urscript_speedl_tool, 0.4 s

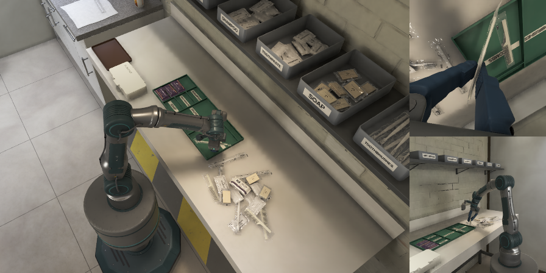R 59 1349 921, 7 95 30, 17 -31 94, 3. Base. Camera 1422, 0 81 58, 100 0 0

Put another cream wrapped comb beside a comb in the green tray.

speedl(in_tool([0.103, 0.217, 0.084, -0.11, 0.41, -1.15]), a=5)
rq_move(254)
set_base([0.000, 0.000, 0.000])
